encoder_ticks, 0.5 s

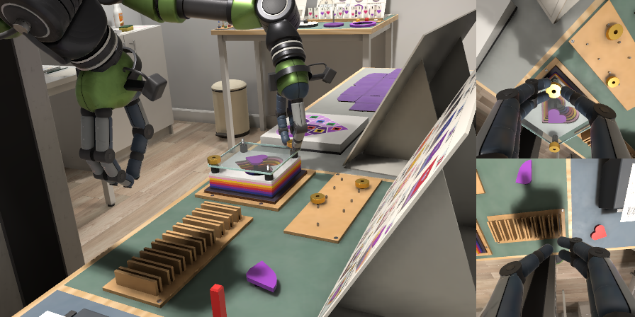R joints 5 -9 105 40 -98 91, 407 -176 172, 0 0 -100, -1 -100 0, 7, tips 0 -13 145, 12 11 146, -12 11 146. L joints 9 -5 87 35 -65 111, 457 226 81, -2 4 -100, 64 -77 -5, 14, tips 0 16 144, 12 -15 146, -12 -16 146. Torso joints 827. Base. Camera 850 -637 414, -48 80 -36, 87 49 -8
2102,1948,3248,2508,937,3082,7,0,-13,145,12,11,146,-12,11,146,2146,1992,3038,2444,1312,3308,14,0,16,144,12,-15,146,-12,-16,146,827,0,0,2048

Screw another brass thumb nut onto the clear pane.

2102,1948,3249,2508,937,3082,7,0,-12,145,12,10,146,-12,10,146,2140,2122,2891,2377,836,2615,0,0,3,139,12,-5,142,-12,-6,142,827,0,0,2048
